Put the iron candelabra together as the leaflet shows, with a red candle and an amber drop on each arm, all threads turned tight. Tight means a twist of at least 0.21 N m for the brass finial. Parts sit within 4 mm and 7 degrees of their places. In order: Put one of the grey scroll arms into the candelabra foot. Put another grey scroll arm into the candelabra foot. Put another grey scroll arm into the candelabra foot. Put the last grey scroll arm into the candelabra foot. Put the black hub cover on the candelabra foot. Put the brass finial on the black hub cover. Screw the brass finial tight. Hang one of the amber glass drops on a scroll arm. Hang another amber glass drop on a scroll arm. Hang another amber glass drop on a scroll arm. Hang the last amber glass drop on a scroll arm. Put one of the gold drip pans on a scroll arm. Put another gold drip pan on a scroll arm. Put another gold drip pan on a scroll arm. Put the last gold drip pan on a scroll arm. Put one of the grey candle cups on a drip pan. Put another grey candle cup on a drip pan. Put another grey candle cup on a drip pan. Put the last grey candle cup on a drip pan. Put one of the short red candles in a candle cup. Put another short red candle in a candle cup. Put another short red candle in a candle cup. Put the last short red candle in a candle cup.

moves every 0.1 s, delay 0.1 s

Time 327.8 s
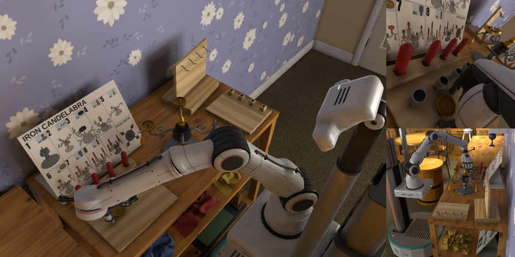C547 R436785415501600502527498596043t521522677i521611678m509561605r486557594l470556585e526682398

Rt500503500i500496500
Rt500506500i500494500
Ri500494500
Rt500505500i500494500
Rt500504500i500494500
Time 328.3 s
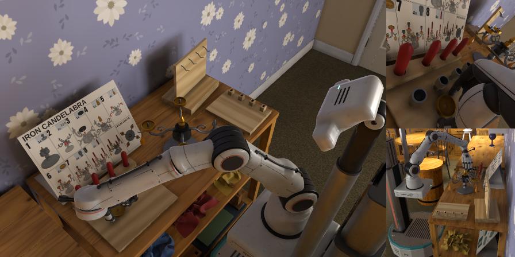C547 R436785415501600502527498596035t521527677i521605678m509561605r486557594l470556585e526682398

Rt500505500i500494500
Rt500505500i500494500
R501499501t500503499i500496499
Rt501508499i501491498m500500498r500500497l500500497
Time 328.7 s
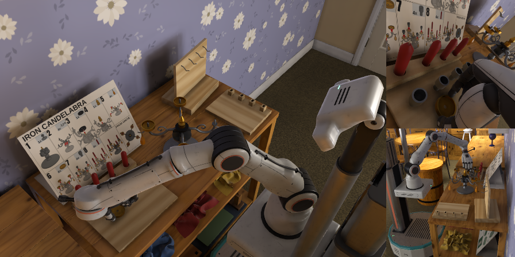C547 R436785415501600501527498596030t521529677i521601679m509561605r486557594l470556585e526682398

Rt501514497i502486496m500500495r500500496l501500496
Rt502516497i502485497r500500496l501501496
Rt502517497m500500495r500500496l501501496
Rm500500496r500500496l501501496
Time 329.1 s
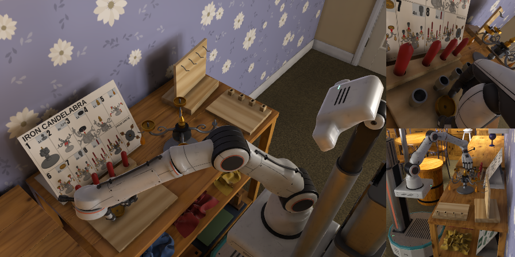C547 R436785415501600502527498596029t521530676i522599678m509561600r486557589l470556581e526682398

Rt501515497i501485497m500500496r500501496
Rm500500496r500501496l500501497
R502497500m500500496r500501496l500501497
R502488501m500500496r500501496l500501497
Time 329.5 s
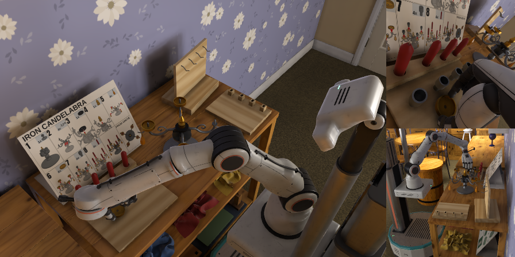C547 R436785415501600502527498596029t521531676i521599678m509562594r486558584l470558576e526682398

R504477503m500501496l500501497
R512465510500502500500r499502498l500501498
R522459518500503500500m500502498r499502498
R531457526500504500500
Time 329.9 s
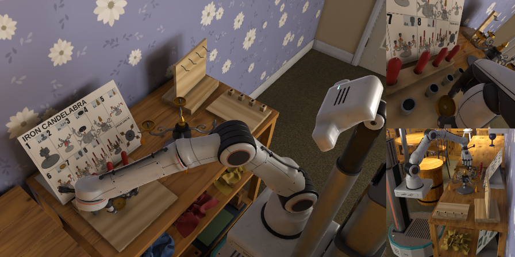C547 R440774418501600502529498596029t521530676i521599678m509563590r486560580l469559573e530678400

R536459531500505500500
R539463534500505499500
R541467535500505499500
R543470537501506499500
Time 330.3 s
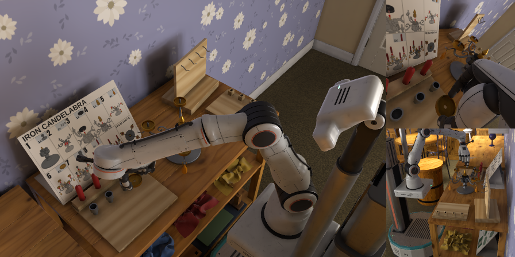C547 R455757431500600501535499594030t521530676i521599678m509564589r486560580l469559572e546667406

R544472537501506499500
R544474538501506499500
R544476539501506499500
R545478539500506499500
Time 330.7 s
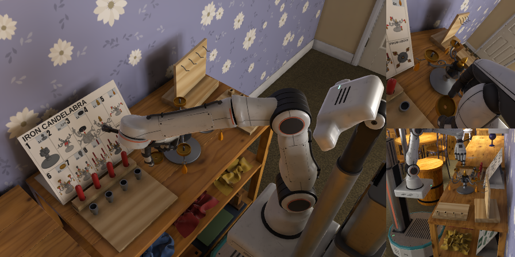C547 R474745447499600501543500591030t521530676i521599678m509564589r486560580l469559572e564659410

R546479540500507499500
R546481541501507499500
R546484540501506499500
R547486541501506499500
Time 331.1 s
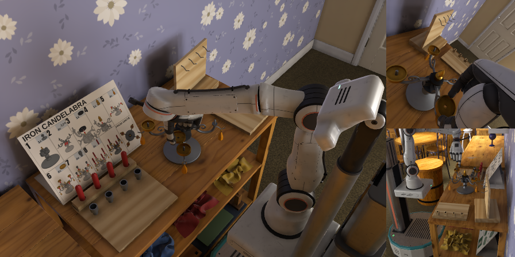C547 R493737464499600500551501586030t521530676i521599678m509564589r486560580l469559572e580657411

R547489541501507499500
R546494540501507498500
R545499539502506499500
R540508535502505499500
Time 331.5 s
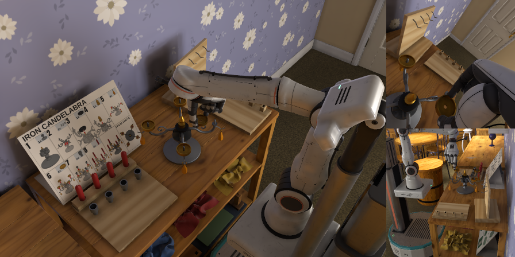C547 R513733482499600499558501581030t521531676i521599678m509564589r486560580l469559572e591656408

R534515530501505499500
R521519519501504499500
R511519509
R504512503
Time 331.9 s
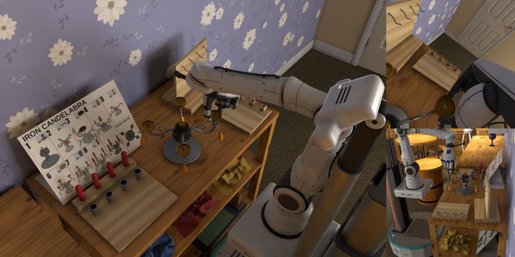C547 R525738492498600499563502578030t521531676i521599678m509564589r486560580l469559572e594657405

hold
hold
hold
R500501500
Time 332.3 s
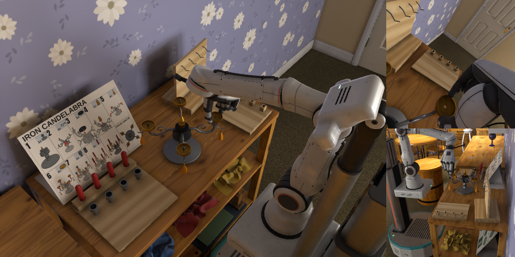C547 R526742492499600501563500578030t521531676i521599678m509564589r486560580l469559572e593657405

R500503501501500501500
R501504501501500502500
R501503500
R500502500
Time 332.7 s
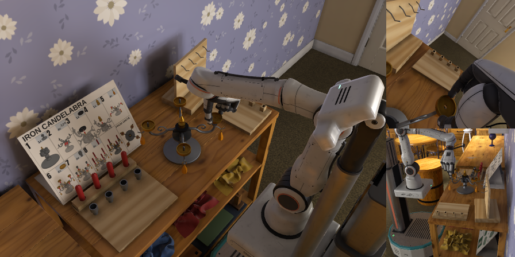C547 R526743493498600501563500578030t521531676i521599678m509564589r486560580l469559572e593657405

R500503500
R501504500
R501504500
R500504500
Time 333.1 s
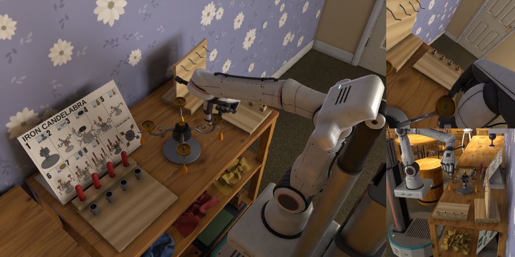C547 R526745493498600501563500578030t521531676i521599678m509564589r486560580l469559572e593657405

R500505500
R500505500
R501505500
R501504500
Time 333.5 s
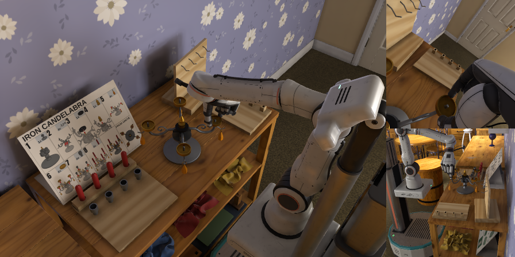C547 R526747493498600501563500578030t521531676i521599678m509564589r486560580l469559572e593657406

R501504500
R500503500
R500502500
hold
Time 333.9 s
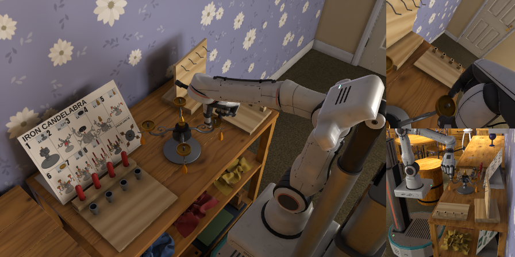C547 R526749493498600501563500578030t521531676i521599678m509564589r486560580l469559572e592657406

hold
hold
Rt500508499i501492499
Rt501500500i500499500
Rt500499500i500501500
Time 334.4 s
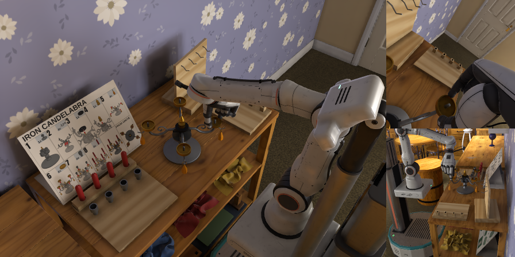C547 R526749493498600501563500578030t521530676i521600678m509564589r486560580l469559572e592657406

Rt500499500i500501500
Rt500498500i500502500
Rt500497500i500502500
Rt500492500i500509500m500499506r500500504l501498503
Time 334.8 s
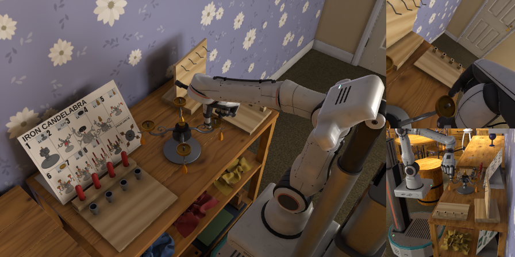C547 R526749493498600501563500578033t521528677i521602678m509564589r486560580l469559572e592657406

Rt500494500m500499508r500498505l501496505
Rm500500508r501496506l501498507
Ri501502500m500500508r500498507
Rm500499507r500499506l501500503
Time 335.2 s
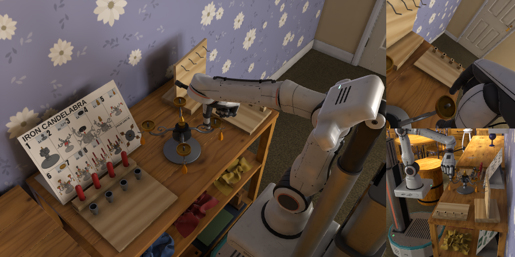C547 R526749493498600501563500578044t521522677i521611678m509563597r486558585l469556578e592657406

Rm500499506r500501505l500500502
R501495500r500500503l500500502
R501486500r500500503l500500503
R501480500
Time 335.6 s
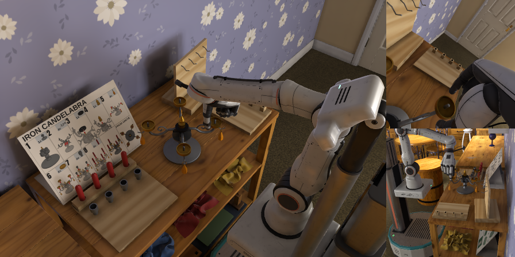C547 R526748493498600501563500578044t521521677i521611678m509562605r486557592l469556582e593657406

R501480499l501500502
R501485500
hold
R500499500
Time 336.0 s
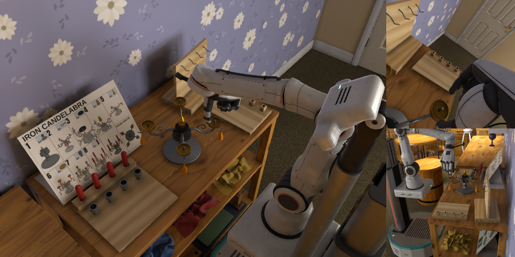C547 R526740492497600502563500578044t521521677i521611678m509562605r486557594l470556584e594657405

hold
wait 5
Rt500499500i500502500m500500501
R500500500t500492501i502511501m499501516
Rt500479502i506524502m498520549
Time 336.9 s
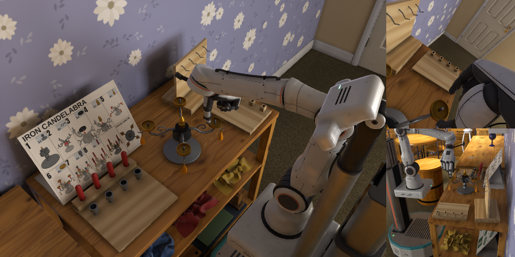C547 R526740492498600501563500578044t521521677i521612678m509562606r486557594l470556584e594657405

Rt500472500i509526500m498552564
Rt501477498i509522497m501581548
Rt500484497i506513497m502555520
Rm502530502
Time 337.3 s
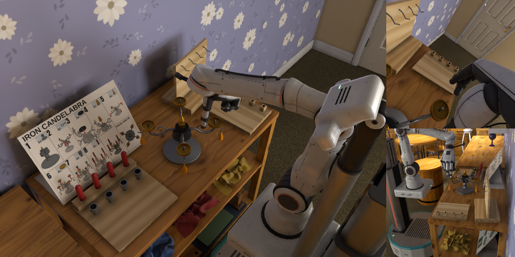C547 R526740492498600501563500578114t521493677i531642679m507615675r486557594l470556584e594657405

Rm501513500
Rm500509500
R499496499t500505501i500492501m500490500
R495489496500498500500t500511502i500487501m500489500
